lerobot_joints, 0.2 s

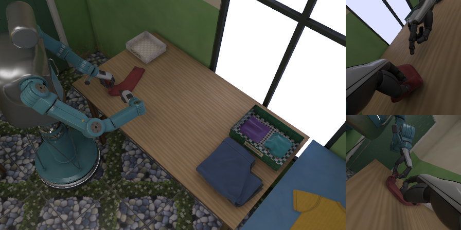R joints 50 30 -53 64 115 -70 -90, 482 -103 59, -5 43 -90, -10 89 44, 0, tips 33 78 94, 29 110 122, 6 40 64. L joints 32 18 -62 117 -3 -92 59, 409 35 62, 4 0 -100, -100 9 -4, 3, tips 17 -40 123, 20 -58 125, 4 -58 125. Torso joints 322. Base. Camera 304 -1265 1538, 22 53 -82, 94 -35 3
{"right_j1.pos": 49.6, "right_j2.pos": 30.0, "right_j3.pos": -52.9, "right_j4.pos": 64.4, "right_j5.pos": 115.3, "right_j6.pos": -69.7, "right_j7.pos": -90.4, "right_grip.pos": 0, "right_thumb_x.pos": 33.1, "right_thumb_y.pos": 77.9, "right_thumb_z.pos": 94.4, "right_index_x.pos": 29.0, "right_index_y.pos": 109.7, "right_index_z.pos": 121.6, "right_middle_x.pos": 5.8, "right_middle_y.pos": 39.9, "right_middle_z.pos": 63.6, "left_j1.pos": 31.6, "left_j2.pos": 17.9, "left_j3.pos": -62.0, "left_j4.pos": 116.8, "left_j5.pos": -3.1, "left_j6.pos": -92.0, "left_j7.pos": 59.2, "left_grip.pos": 3, "left_thumb_x.pos": 16.6, "left_thumb_y.pos": -40.3, "left_thumb_z.pos": 122.8, "left_index_x.pos": 20.5, "left_index_y.pos": -58.4, "left_index_z.pos": 124.8, "left_middle_x.pos": 4.1, "left_middle_y.pos": -58.4, "left_middle_z.pos": 124.6, "t1.pos": 321.5, "forward.pos": 0.0, "left.pos": 0.0, "turn_left.pos": 0.0}

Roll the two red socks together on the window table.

{"right_j1.pos": 49.6, "right_j2.pos": 30.0, "right_j3.pos": -52.8, "right_j4.pos": 64.4, "right_j5.pos": 115.3, "right_j6.pos": -69.7, "right_j7.pos": -90.4, "right_grip.pos": 0, "right_thumb_x.pos": 33.1, "right_thumb_y.pos": 77.8, "right_thumb_z.pos": 94.3, "right_index_x.pos": 29.0, "right_index_y.pos": 110.0, "right_index_z.pos": 121.7, "right_middle_x.pos": 5.8, "right_middle_y.pos": 39.9, "right_middle_z.pos": 63.5, "left_j1.pos": 34.8, "left_j2.pos": 15.2, "left_j3.pos": -57.9, "left_j4.pos": 112.6, "left_j5.pos": 5.6, "left_j6.pos": -95.2, "left_j7.pos": 55.8, "left_grip.pos": 0, "left_thumb_x.pos": 17.6, "left_thumb_y.pos": -55.2, "left_thumb_z.pos": 116.9, "left_index_x.pos": 20.0, "left_index_y.pos": -46.0, "left_index_z.pos": 120.0, "left_middle_x.pos": 4.4, "left_middle_y.pos": -53.3, "left_middle_z.pos": 122.4, "t1.pos": 321.5, "forward.pos": 0.1, "left.pos": -0.1, "turn_left.pos": 0.0}
